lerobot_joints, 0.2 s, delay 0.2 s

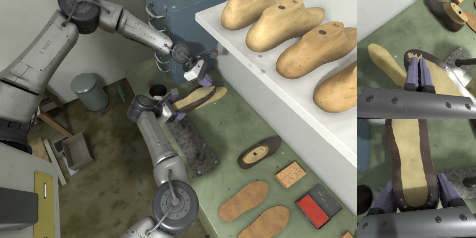R joints 80 -16 -99 79 -149 83 94, 510 241 1041, 76 13 -64, 16 -99 0, 70. L joints -66 138 37 84 -28 19 -46, 669 290 1078, 52 -47 -72, -66 -75 1, 2. Torso joints 571. Base. Camera 398 -128 1645, 15 46 -87, 93 -36 -3
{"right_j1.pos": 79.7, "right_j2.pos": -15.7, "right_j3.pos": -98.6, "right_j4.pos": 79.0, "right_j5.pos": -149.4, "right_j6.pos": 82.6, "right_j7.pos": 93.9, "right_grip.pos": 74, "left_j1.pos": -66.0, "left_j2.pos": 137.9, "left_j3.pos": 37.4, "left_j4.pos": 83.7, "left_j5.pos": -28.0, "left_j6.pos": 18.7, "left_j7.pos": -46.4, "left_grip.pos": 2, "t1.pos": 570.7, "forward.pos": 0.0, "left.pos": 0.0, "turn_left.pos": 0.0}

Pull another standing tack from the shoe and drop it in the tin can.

{"right_j1.pos": 79.6, "right_j2.pos": -16.1, "right_j3.pos": -98.7, "right_j4.pos": 75.7, "right_j5.pos": -149.2, "right_j6.pos": 80.7, "right_j7.pos": 92.6, "right_grip.pos": 62, "left_j1.pos": -64.4, "left_j2.pos": 138.4, "left_j3.pos": 37.8, "left_j4.pos": 81.7, "left_j5.pos": -27.6, "left_j6.pos": 20.9, "left_j7.pos": -46.1, "left_grip.pos": 0, "t1.pos": 571.0, "forward.pos": 0.0, "left.pos": -0.1, "turn_left.pos": 0.0}
